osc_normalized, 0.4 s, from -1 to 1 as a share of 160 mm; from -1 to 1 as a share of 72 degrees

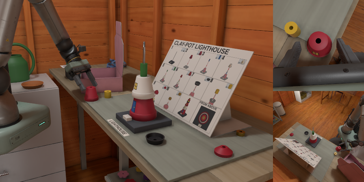R 268 294 71, 60 -13 -79, -22 -98 0, 70. Base. Camera 838 -708 392, -31 91 -29, 95 33 1

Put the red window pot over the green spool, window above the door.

[0.071, -0.016, -0.069, 0.001, -0.006, 0.000, -0.27, 0.000, 0.000, 0.000]
